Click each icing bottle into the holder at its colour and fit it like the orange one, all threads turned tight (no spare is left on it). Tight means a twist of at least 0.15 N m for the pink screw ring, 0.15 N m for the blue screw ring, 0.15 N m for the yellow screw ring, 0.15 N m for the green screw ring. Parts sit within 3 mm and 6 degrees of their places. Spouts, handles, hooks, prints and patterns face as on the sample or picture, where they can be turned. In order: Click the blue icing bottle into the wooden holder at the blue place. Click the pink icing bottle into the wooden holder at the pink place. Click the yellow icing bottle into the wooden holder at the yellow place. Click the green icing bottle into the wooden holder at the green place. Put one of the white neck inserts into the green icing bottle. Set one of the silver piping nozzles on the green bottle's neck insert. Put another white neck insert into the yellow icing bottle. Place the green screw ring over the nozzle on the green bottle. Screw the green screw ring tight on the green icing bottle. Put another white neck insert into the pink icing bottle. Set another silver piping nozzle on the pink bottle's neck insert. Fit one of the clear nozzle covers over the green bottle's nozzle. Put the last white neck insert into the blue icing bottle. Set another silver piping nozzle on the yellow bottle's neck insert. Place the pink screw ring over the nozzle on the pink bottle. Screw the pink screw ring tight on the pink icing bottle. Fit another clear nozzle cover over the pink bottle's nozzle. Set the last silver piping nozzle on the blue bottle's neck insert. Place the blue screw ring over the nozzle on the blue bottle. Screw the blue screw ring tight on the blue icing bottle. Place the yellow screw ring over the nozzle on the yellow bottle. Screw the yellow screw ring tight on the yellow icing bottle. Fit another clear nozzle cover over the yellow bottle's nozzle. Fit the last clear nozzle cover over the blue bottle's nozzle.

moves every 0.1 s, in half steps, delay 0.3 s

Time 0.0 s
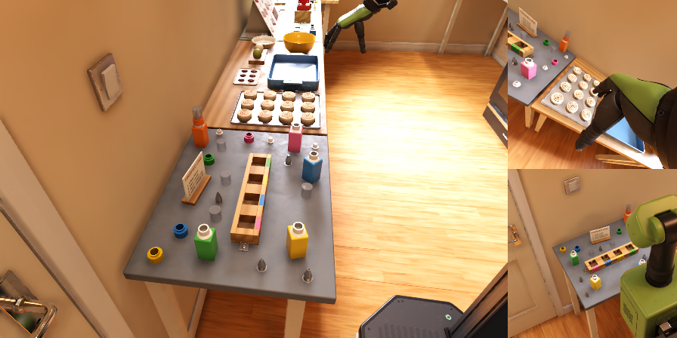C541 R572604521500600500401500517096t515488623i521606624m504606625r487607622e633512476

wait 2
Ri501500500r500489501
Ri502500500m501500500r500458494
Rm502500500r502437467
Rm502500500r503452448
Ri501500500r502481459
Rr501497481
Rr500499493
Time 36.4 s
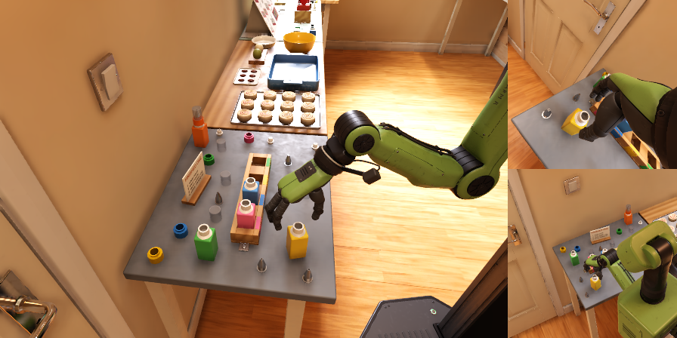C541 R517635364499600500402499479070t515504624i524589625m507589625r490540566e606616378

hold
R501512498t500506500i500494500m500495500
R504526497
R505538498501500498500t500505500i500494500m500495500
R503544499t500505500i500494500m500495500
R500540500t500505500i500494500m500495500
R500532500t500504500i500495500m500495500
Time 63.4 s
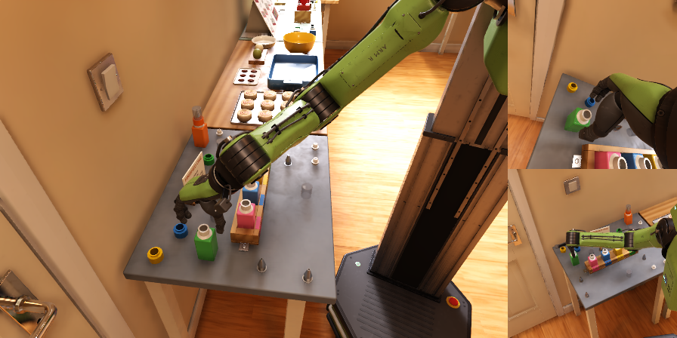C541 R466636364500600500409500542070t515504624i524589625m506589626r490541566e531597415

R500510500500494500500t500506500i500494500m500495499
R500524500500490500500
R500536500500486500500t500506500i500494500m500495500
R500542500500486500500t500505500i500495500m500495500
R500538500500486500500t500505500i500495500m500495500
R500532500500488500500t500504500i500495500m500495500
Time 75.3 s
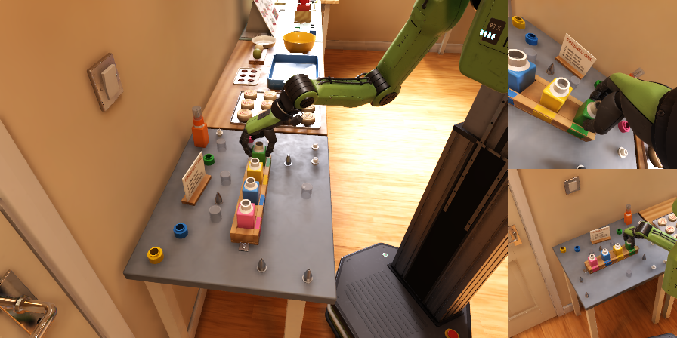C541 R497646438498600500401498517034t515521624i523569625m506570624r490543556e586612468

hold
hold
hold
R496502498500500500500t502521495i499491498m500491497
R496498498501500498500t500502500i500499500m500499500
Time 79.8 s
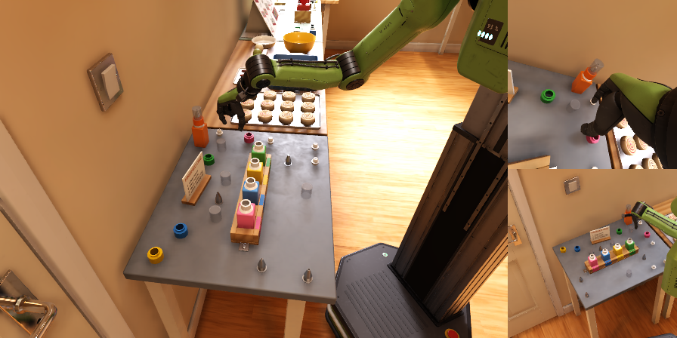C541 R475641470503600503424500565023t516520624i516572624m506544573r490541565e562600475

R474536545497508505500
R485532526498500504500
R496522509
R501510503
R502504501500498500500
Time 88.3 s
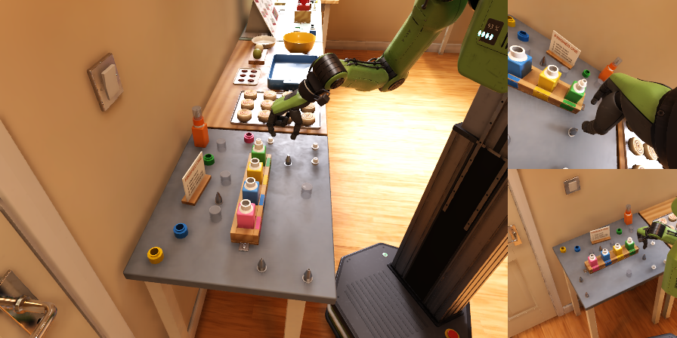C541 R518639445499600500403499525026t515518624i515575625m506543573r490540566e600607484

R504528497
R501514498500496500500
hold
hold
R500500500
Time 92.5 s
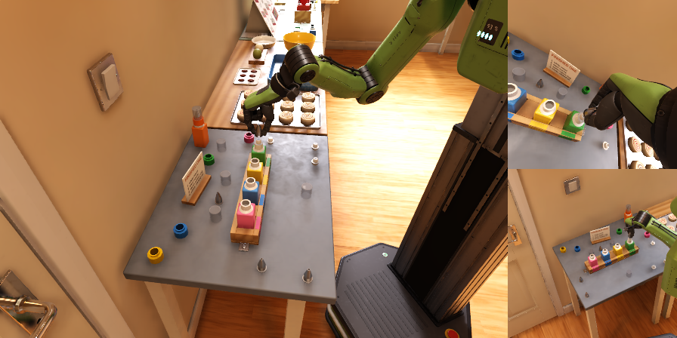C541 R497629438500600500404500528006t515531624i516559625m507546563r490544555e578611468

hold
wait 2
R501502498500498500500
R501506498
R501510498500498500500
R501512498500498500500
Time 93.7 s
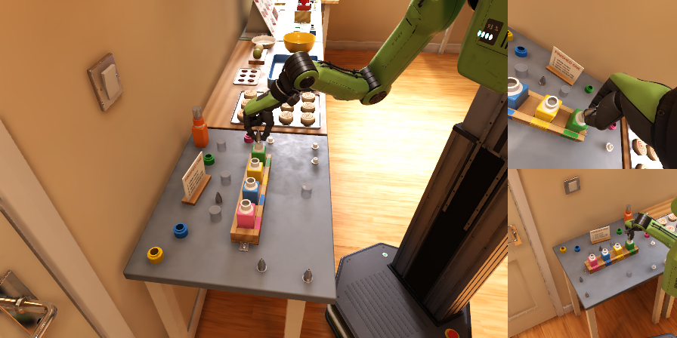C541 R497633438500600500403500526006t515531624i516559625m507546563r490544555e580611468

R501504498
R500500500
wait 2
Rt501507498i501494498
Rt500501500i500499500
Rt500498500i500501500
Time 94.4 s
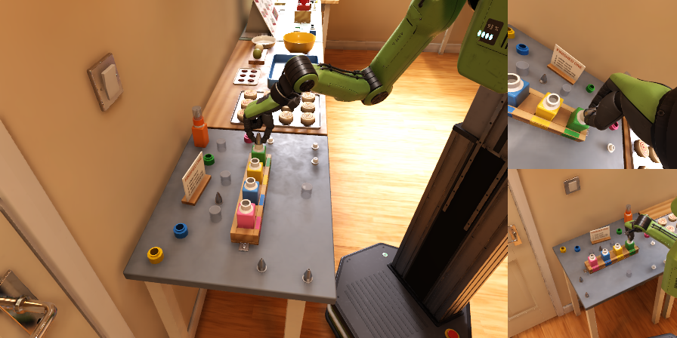C541 R497634438500600500403500525006t515531624i516559625m507546563r490544555e581611468

Rt500497500i500502500
Rt500496500i500503500
Rt500493500i499510500m500500502r500499502
Rt500493500i499511500m500498507r500497506
Rm500499504r500497506
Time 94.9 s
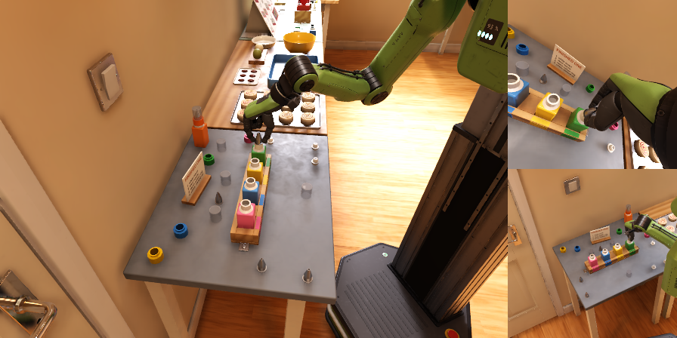C541 R497634438500600500403500525011t515527624i516562625m507545563r490544555e581611468

Ri500504500m500499506r500498506
Rm500500506r500500505
hold
Rr500500502
hold
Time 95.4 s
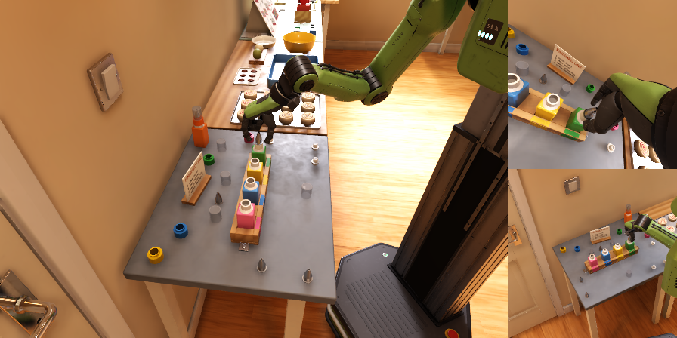C541 R497634438500600500403500525023t515521624i515573625m507544570r490540563e581611468

hold
R500494500
R500486500500502500500
R500472500500504500500
R500458500500506500500
R500458500500506500500
R500468500500506500500
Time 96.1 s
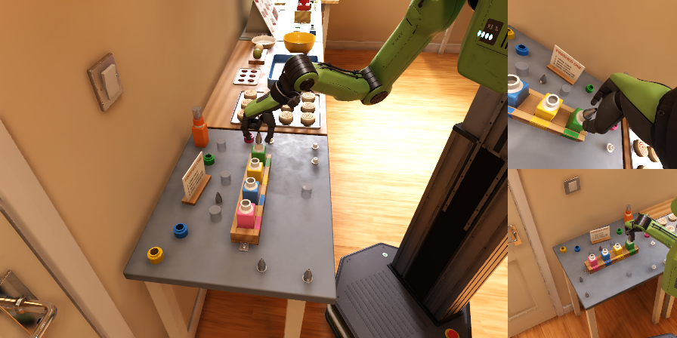C541 R497632438500600500403500526023t515520624i515573625m507544574r490540566e580611468

R500480500
hold
hold
hold
B500500495
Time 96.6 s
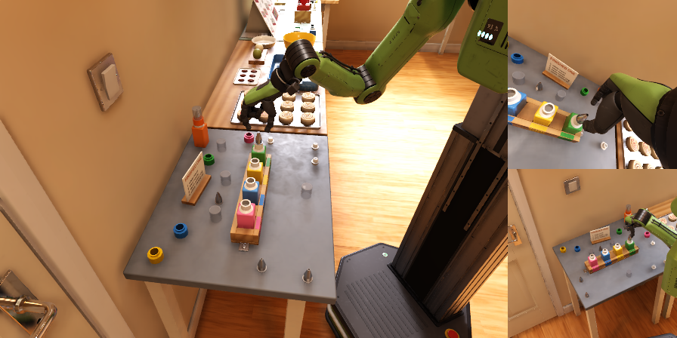C541 R497624438500600500405500530023t515520624i515573625m507544574r490540566e576610468

B500500481
B500500466
B500500461
B500500470
hold
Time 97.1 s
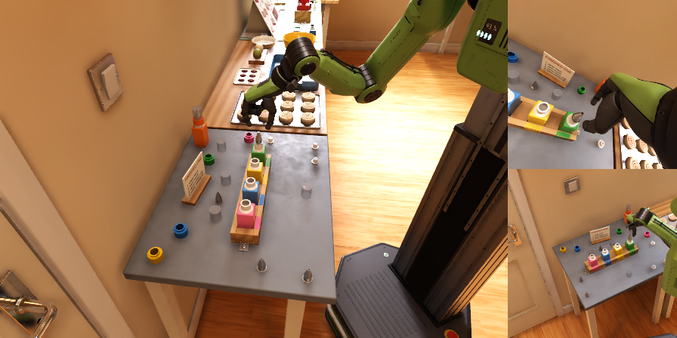C541 R499624445500600500406500535023t515520624i515573625m507544574r490540566e579610470

hold
hold
hold
hold
hold
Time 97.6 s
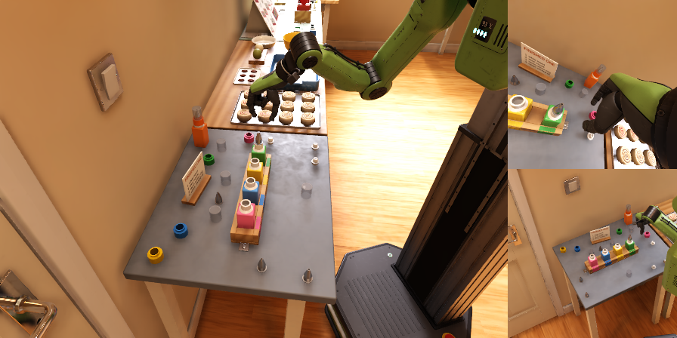C541 R501624452500600500408500540023t515520624i515573625m507544574r490540566e582610473

hold
R506504501
R516508503
R533516509501498503500
R549526513502496505500
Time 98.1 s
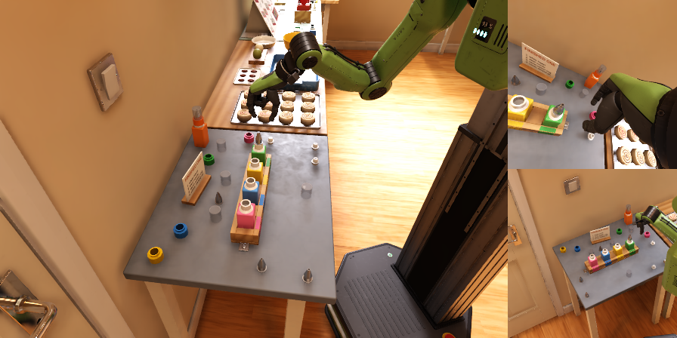C541 R501624452500600500408500540023t515520624i515573625m507544574r490540566e582610473

R567536517502492505500
R578542522502488505500
R584548523503486504500
R584548523502482501500
R585550521501480498500
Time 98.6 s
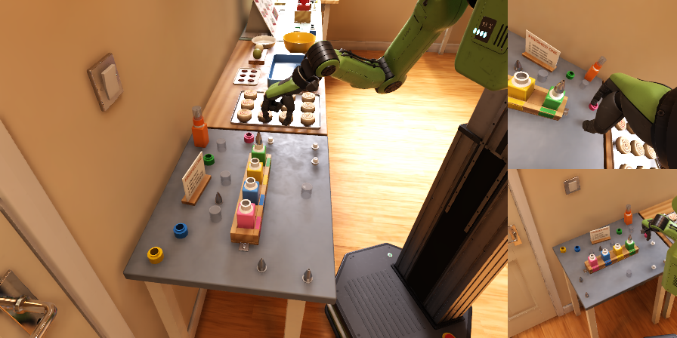C541 R516632456496600502406495535023t515520624i515573625m507544574r490540566e601608485

R582550519497478496500
R575552519498478495500
R565550518499480493500
R543546512498484495500
R524538505499490497500
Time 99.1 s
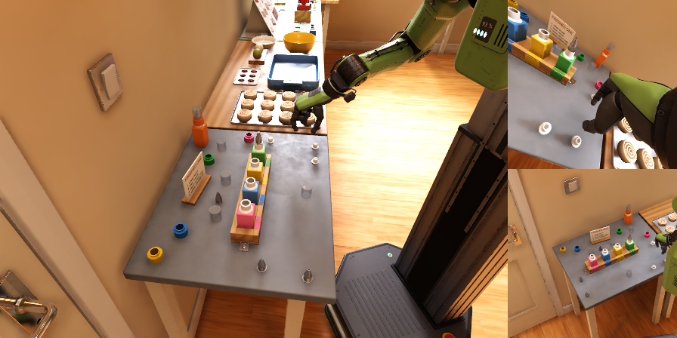C541 R538645462497600501401497516023t515520624i515573625m507544574r490540566e621591505

R511524501499496497500
R504512500500498500500
hold
R500502500
hold
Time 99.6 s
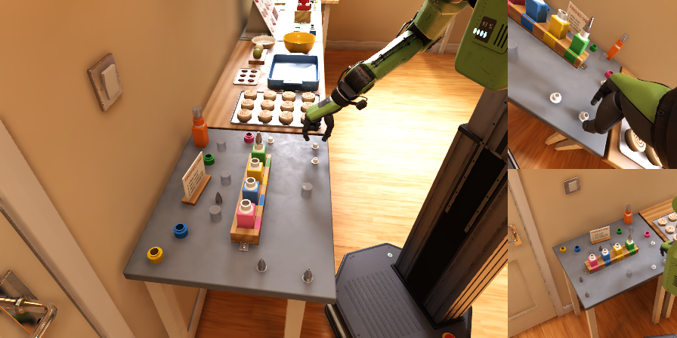C541 R544654464500600500400500508023t515520624i515573625m507544574r490540566e626587506

hold
hold
R501506498t500505500i500495500
R501514498500498500500
R500518500t500505500i500495500
R500520500500498500500t500504500i500495500
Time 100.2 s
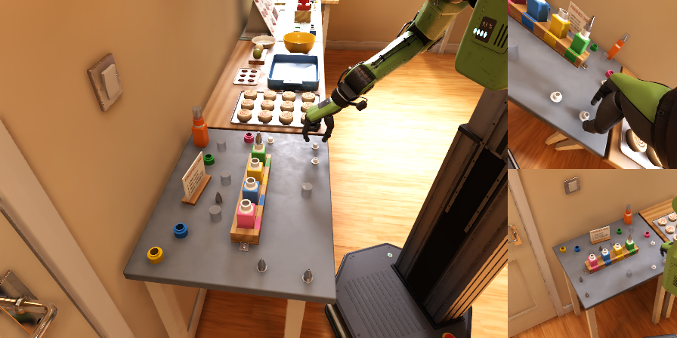C541 R544654464500600500400500507022t515521624i515572625m507544574r490540566e627588506

R500516500t500504500i500495500
R500510500t500504500i500494500
Rt500504500i500494500
Rt500504500i501494500
Rt500504500i501494500
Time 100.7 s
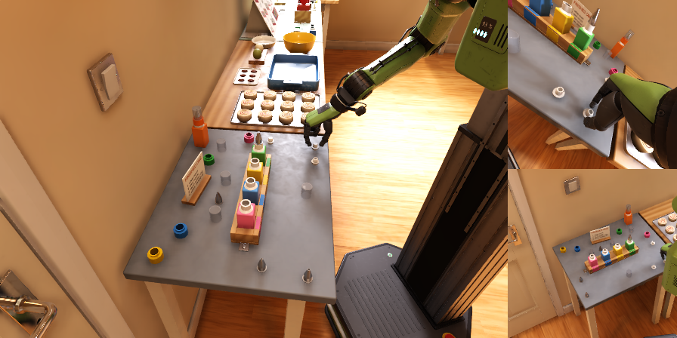C541 R544659464500600500400500506010t515529624i515564626m507544574r490540566e628590503

Rt500504500i501494500
Rt500502499i500496499
Rt501508498i501492497m500500499r500500499
Rt501513496i502487495m500500497r500500497
Rt501515495i502487494
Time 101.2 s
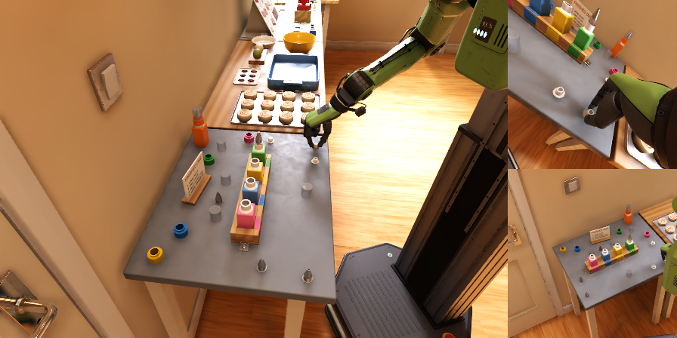C541 R544659464500600500400500506004t515532625i516558626m507544574r490540566e628590503

Rt501516495i502485495m500500497r500500497
Rm500500497r500500497
Ri503485495m500500497r500500497
R500492500i503485494m500500497r500500497
R497480496500502500500
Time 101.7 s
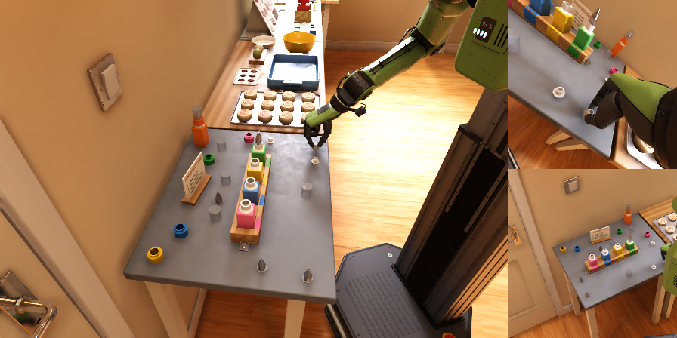C541 R544659464500600500400500506002t515533624i516557626m507544570r490540562e628590503

R486468487501504503500m500500497r500501497
R473460474500504504500
R456454457499506506500t502515495m500500497
R442454445499506506500m500501498r500501499
R434456439499502506500
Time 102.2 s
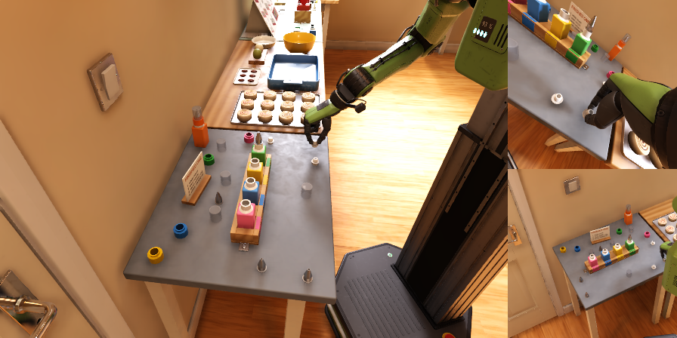C541 R542654462499600500400499508003t515533624i517557626m507544566r490541557e627590503

R431456436498500504500
R431458436499498502500
R428460437498494499500
R428462437499490497500
R427462434499488497500
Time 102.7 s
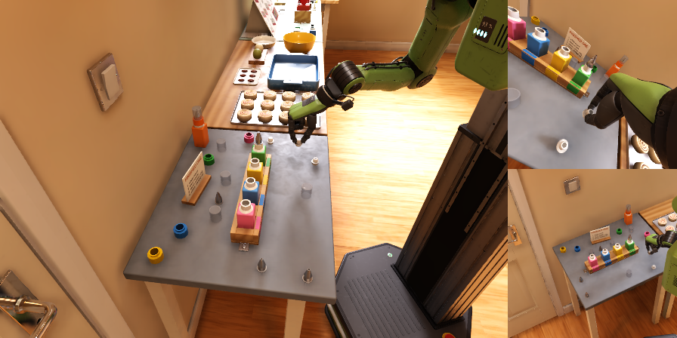C541 R526642447494600499401494510003t515533624i517557626m507545563r490542556e618607485

R427464434500484496500
R429466435502482496500
R433470437502480496500
R440478445502482496500
R457496459502486496500
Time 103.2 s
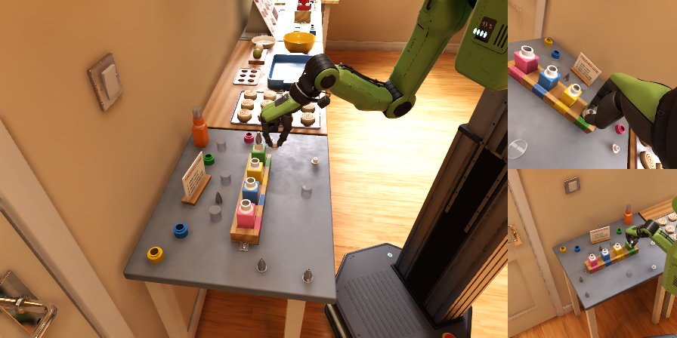C541 R506632429497600499400497499003t515533624i517557626m507545563r490542556e595617459

R477512478501490498500t503514496m500500499r499501500
R491516491
R497510496
hold
hold
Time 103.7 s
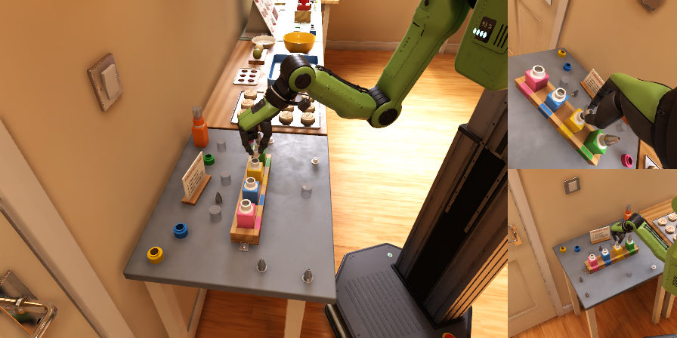C541 R495630418500600500401500486003t516533624i517557626m507545563r489543556e580615444

hold
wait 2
R499502502
R498506504
R498508504
R499508502500500500500
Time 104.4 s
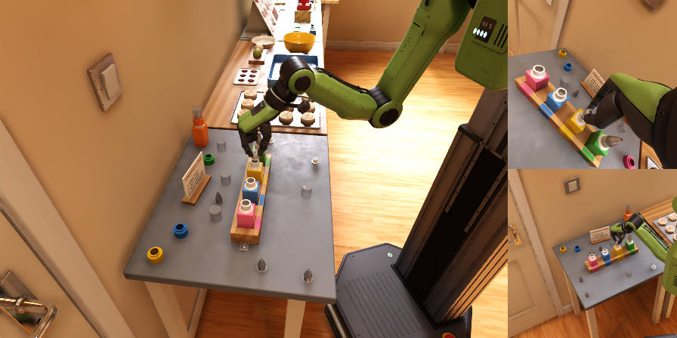C541 R495631418500600500401500486003t516533624i517557626m507545562r489543556e581615444

R500510500
R502510501
R500510500
R500510500
hold
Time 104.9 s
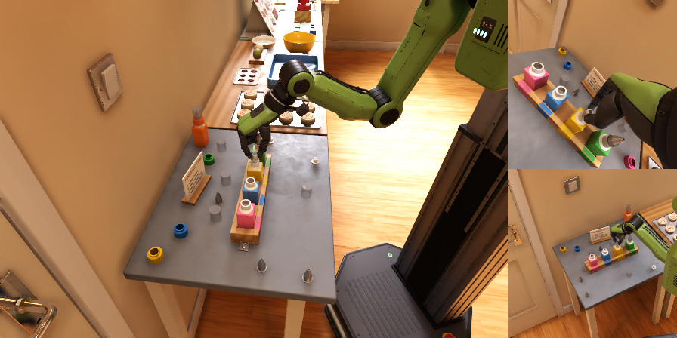C541 R494633419500600500401500486003t516533624i517557626m507545562r489543556e581615444

hold
hold
Rt501508498i501493498
Rt500501500i500499500
R500498500t500499500i500501500
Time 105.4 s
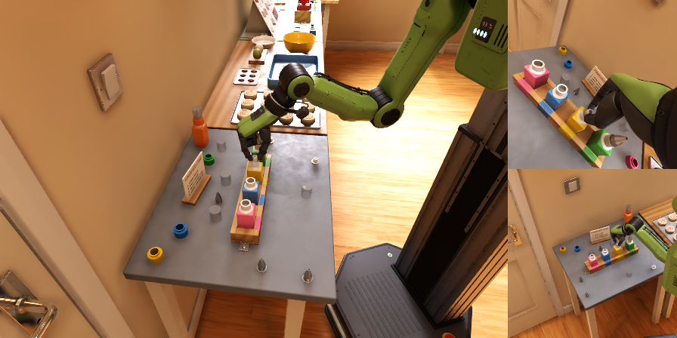C541 R494635419500600500401500486003t516533624i517557626m507545562r489543556e582615445

R500496500t500497500i500502500
R500488500t500496500i500503500
R497482501t500493499i499510499m500500502r500499502
R487478509500504500500t500486500i499517500m500497504r501498506
R473484523503510499500t499481500i499522500m500500507r501497507
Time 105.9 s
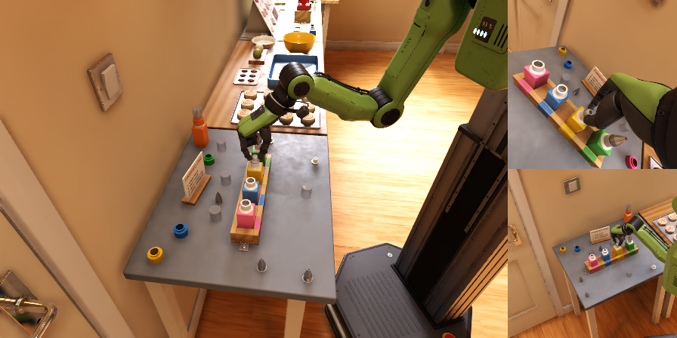C541 R494633419500600500401500486008t516529625i517559626m507545562r489543556e582615444

R451502541503516499500t499487500i499515500m500500506r500499505
R433522556503522499500m499500506r500500504
R425534564503524499500m499499505
R424538565502524501500
R426542566499522502500
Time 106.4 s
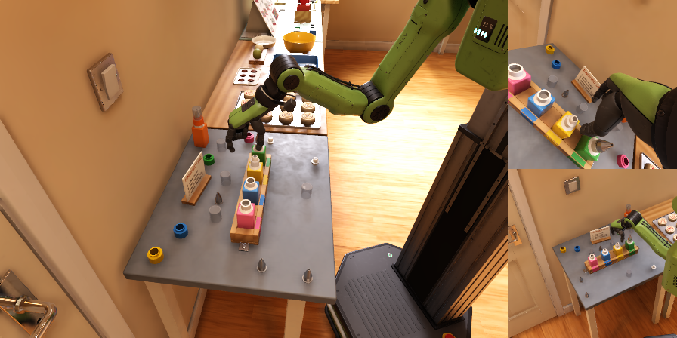C541 R485633427501600502400501498038t515510624i515583626m506544571r490540564e573612449

R428544567499522502500
R432546563499520502500
R438546555498516504500
R456544541498510504500
R477538524499506502500
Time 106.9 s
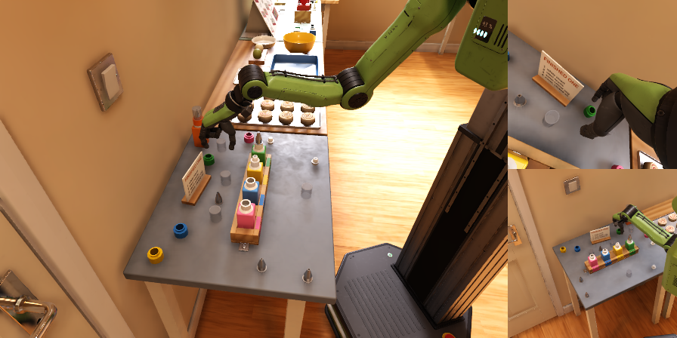C541 R467643442501600502401501517039t515510624i515584626m506543574r490541566e563606454

R492526512499502502500
R498512504
hold
R500502500
hold
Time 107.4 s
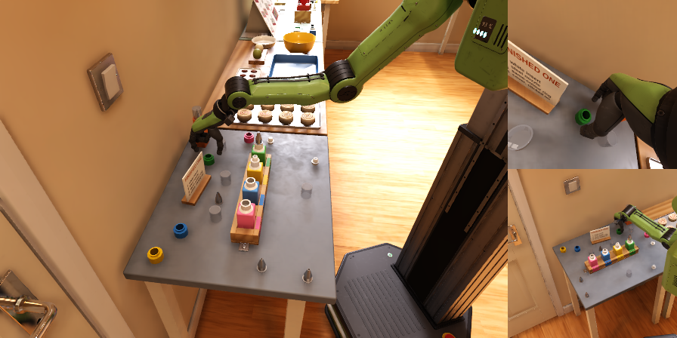C541 R458652450500600500403500523039t515510624i515584626m506543574r490541566e555601455

R500500500
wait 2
R500506500t500506500i500496500
R498514499
R498522499500498500500i500496500
R498524499t500504500i500495500
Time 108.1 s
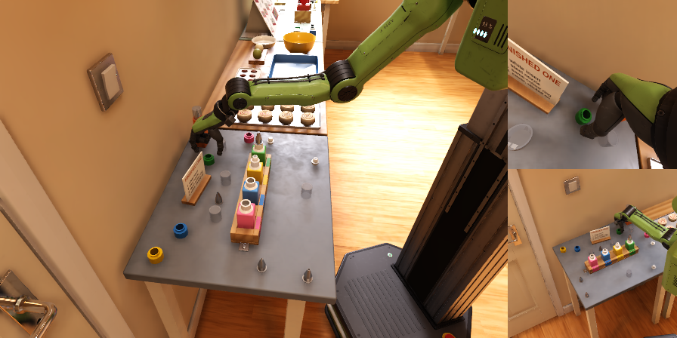C541 R458653450500600500403500523037t515511624i515583626m506543574r490541566e555601455

R500524500500498500500i500495500
R500518500t500503500i500494500
R500512500t500504500i500494500
Rt500504500i500494500
R501502498t500504500i500494500
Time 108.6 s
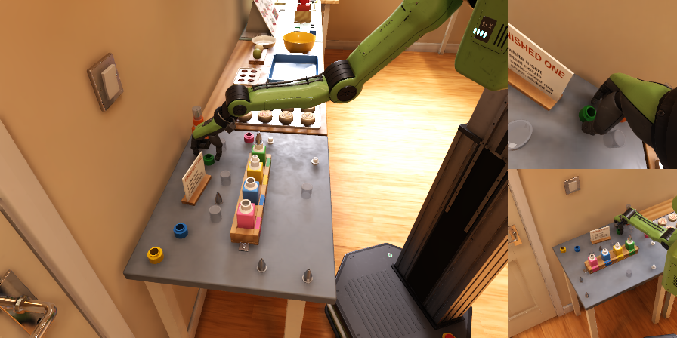C541 R458659450500600500402500522026t515518624i515575626m506543574r490541566e555601454

Rt500504500i500493500
Rt500504500i500496500
Rt500505499i500493498
Rt501512497i501487496m500500497r500500497
Rt501518495i502482494
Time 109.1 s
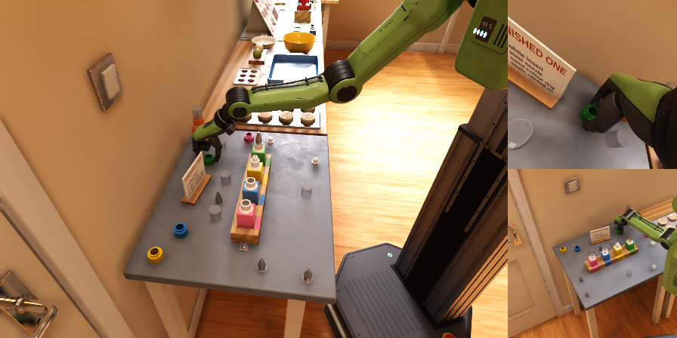C541 R458660450500600500402500521019t515522625i515568626m506543574r490541566e555601454

Rt502518496i503484495m500500497r500500497
Rt502518496i503483495m500500497r500500497
Rm500500497
Rm500500497r500500497
R500498500
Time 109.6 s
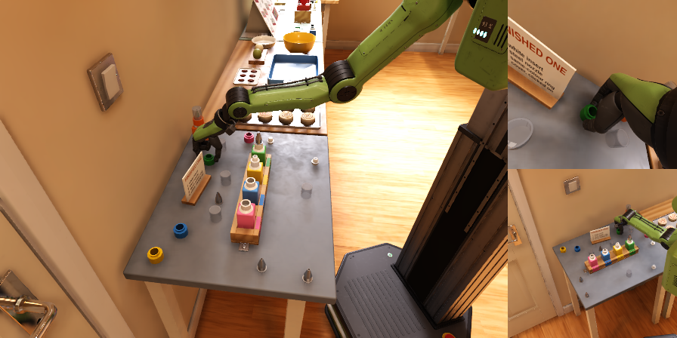C541 R458660450500600500402500521017t515523624i516566625m506543571r490541562e555601454

R500490500m500500497r500501497
R503478499
R515458496501502498500m500500497r500501498
R529442492
R547430485501500498500m500501498r500501499
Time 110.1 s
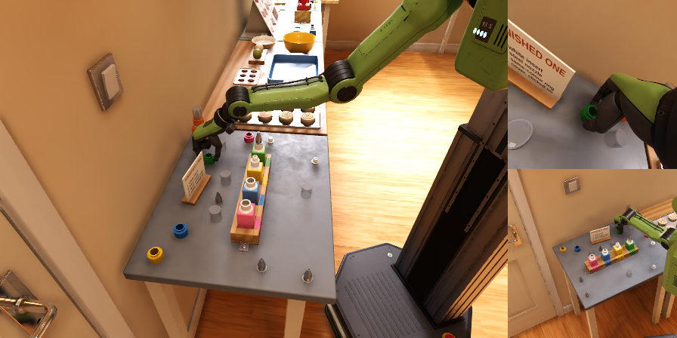C541 R458658450500600500402500522017t515523624i516566625m506543565r490542557e555601454

R563424479502500496500
R570420478
R573422477501498498500
R574426476
R577428475500498500500
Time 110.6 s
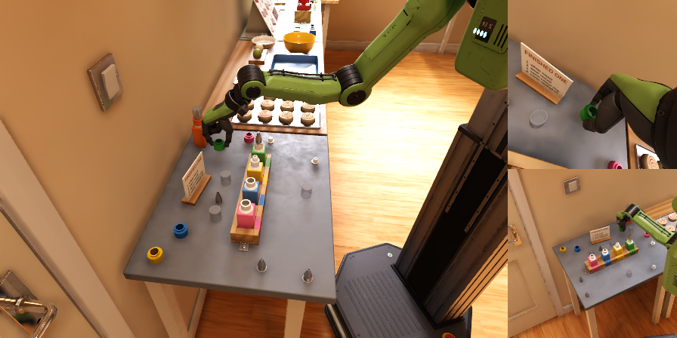C541 R472639446501600501403501522018t515523624i516566625m506544563r490543556e565607458

R579436474498496499500
R577450475498494499500
R559484479498494499500
R537520487498494499500
R517542493500494500500
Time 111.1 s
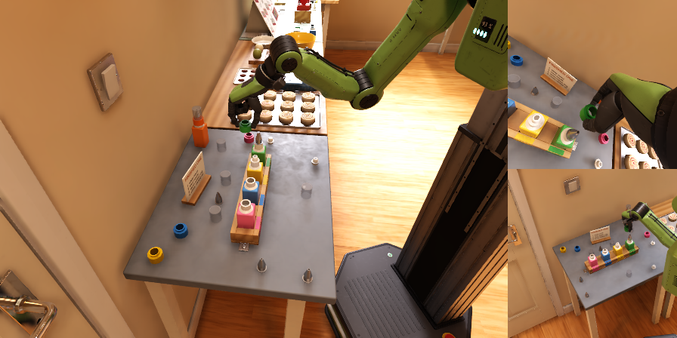C541 R492621440500600501402500519018t515523624i516566625m506544563r490543556e574611460

R504546495500494500500
R501534498
R501516498
R501506498
hold
